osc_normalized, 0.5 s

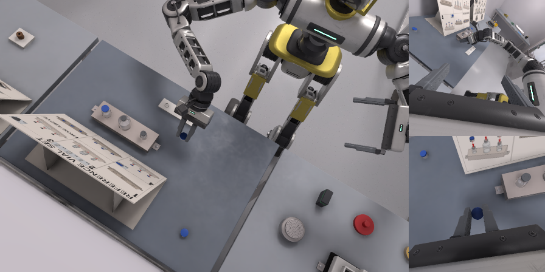R 537 -259 78, 57 -4 -82, -7 -100 0, 24. L 392 151 340, 8 -89 -45, -89 -26 36, 110. Base. Camera 920 -131 1088, -38 -6 -92, -43 89 12

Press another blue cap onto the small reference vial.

[0.131, -0.630, 0.089, -0.002, 0.004, -0.299, 0.75, 0.000, 0.000, 0.000, 0.000, 0.000, 0.000, -1.00, 0.000, 0.000, 0.000]
